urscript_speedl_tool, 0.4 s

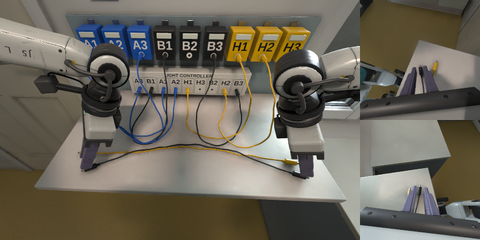R 308 356 181, 47 86 -18, -36 0 -93, 22. L -238 356 201, -45 87 -21, -43 0 91, 22. Base. Camera 406, 0 73 69, 100 0 0

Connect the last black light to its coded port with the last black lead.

speedl(in_tool([-0.039, 0.002, 0.062, 0.03, 0.00, -0.05]), a=5) # right
rq_move(212) # right
speedl(in_tool([-0.036, 0.004, 0.061, 0.02, 0.00, -0.02]), a=5) # left
rq_move(212) # left
set_base([0.000, 0.000, 0.000])
